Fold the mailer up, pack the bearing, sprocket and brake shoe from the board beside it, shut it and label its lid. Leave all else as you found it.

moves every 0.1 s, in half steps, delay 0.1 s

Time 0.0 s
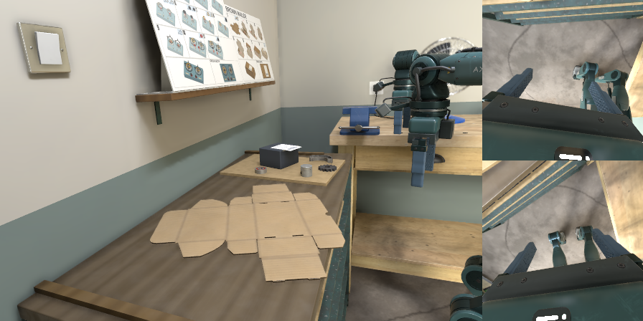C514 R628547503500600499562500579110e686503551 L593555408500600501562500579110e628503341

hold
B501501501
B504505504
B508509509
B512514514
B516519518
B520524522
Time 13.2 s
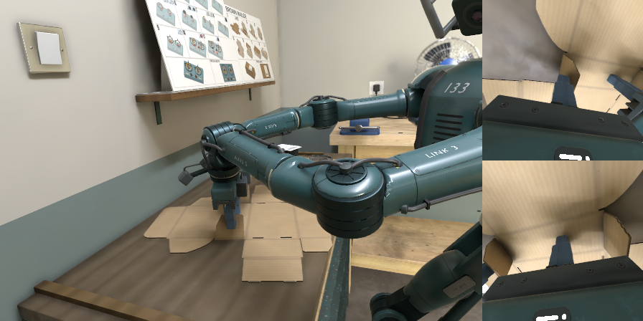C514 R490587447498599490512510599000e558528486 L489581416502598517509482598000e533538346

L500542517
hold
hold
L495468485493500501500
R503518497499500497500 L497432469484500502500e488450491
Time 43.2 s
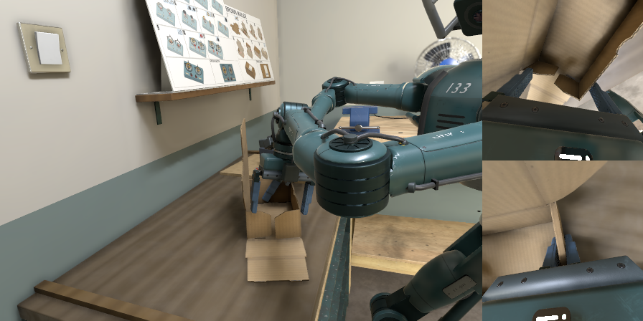C514 R511583464447584508504493600013e578515521 L517573415482598498597518518110e532529343

R497550507505498504490
R497552507
R496554509
R496556509
R496558509
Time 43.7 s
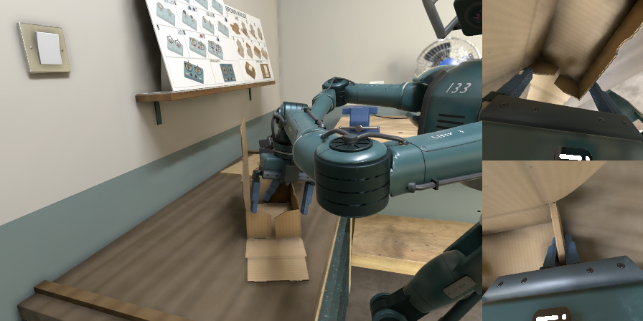C514 R511583464447584507504494600011e578515521 L517573415482598498597518518110e532529343

hold
hold
R496560509507500503508
hold
R495506502500500500500 L495506502500500500500
hold
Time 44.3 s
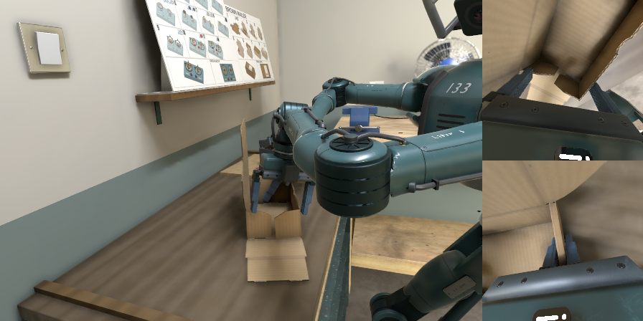C514 R511584464447584507504494600013e578516521 L517573415482598498597518518110e532529343

hold
hold
L498506499500500496500
hold
R497510503 L499508502500498494500
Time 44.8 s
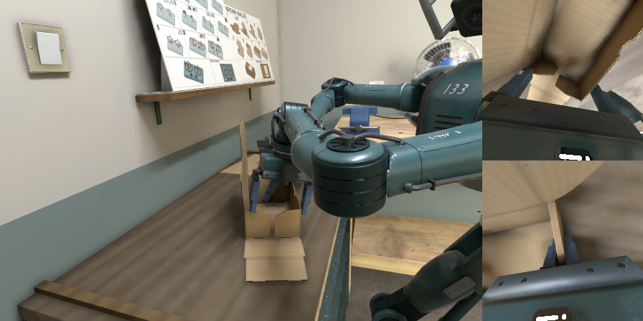C514 R510584464449586506504496600011e578515521 L516573416481598498597519518110e532529342

R499522504 L501514503501496492500
R498532506 L500518504500496489500
R498540506503500503500 L501524507501496487500
R500548506 L501526507501496487500
R500552506
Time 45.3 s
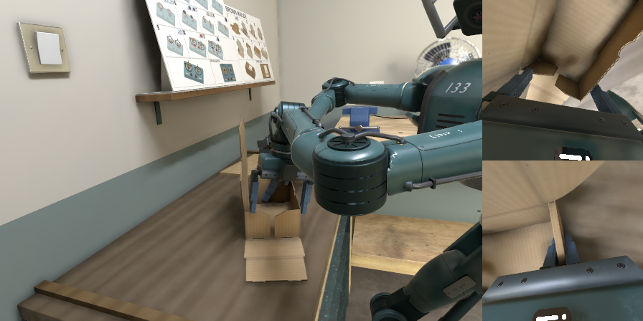C514 R510584464448585506504496600012e578516521 L516573416483599497597517520110e532529344

R500554506
hold
hold
hold
R497552507504500506490
